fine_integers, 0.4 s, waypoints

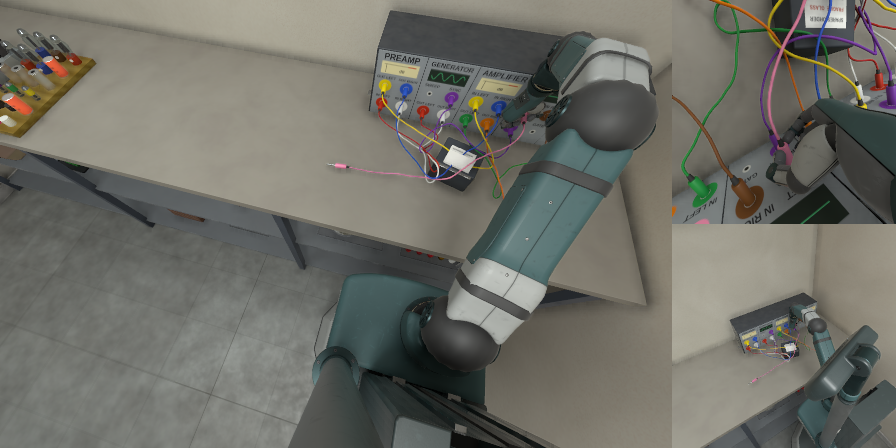R 714 -197 958, 40 -61 -68, -11 71 -70, 7, tips 19 31 106, 18 62 107, 7 44 66. Base. Camera -2 189 1520, 40 11 -91, 26 -96 0
71409,-19690,95751,-3550,25844,-10233,664,1895,3120,10582,1799,6162,10738,667,4407,6648,0,0,0

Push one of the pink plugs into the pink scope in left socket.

70129,-19670,95743,-3548,25833,-10240,677,1807,3178,10629,1800,6218,10737,667,4407,7248,-4,0,0
